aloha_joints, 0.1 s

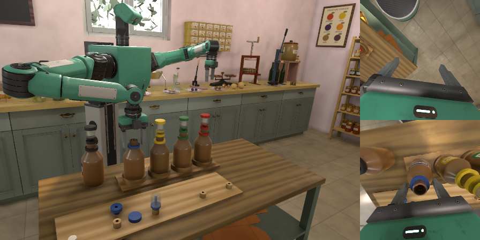R joints 71 84 -84 132 -100 82 -97, 390 -383 182, 0 0 -100, 55 83 0, 68. L joints 118 74 -102 118 104 -100 45, 462 384 381, 0 0 -100, 0 100 0, 110. Torso joints 666. Base. Camera 929 -1141 578, -38 87 -30, 91 41 4
[2.055, 1.285, -1.773, 2.065, 1.816, -1.737, 0.787, 1.00, 1.244, 1.460, -1.471, 2.303, -1.754, 1.426, -1.701, 0.62, 0.666, 0.000, 0.000, 0.000]

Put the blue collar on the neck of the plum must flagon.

[2.055, 1.285, -1.773, 2.065, 1.816, -1.737, 0.787, 1.00, 1.246, 1.462, -1.469, 2.305, -1.751, 1.427, -1.701, 0.62, 0.666, 0.000, 0.000, 0.000]
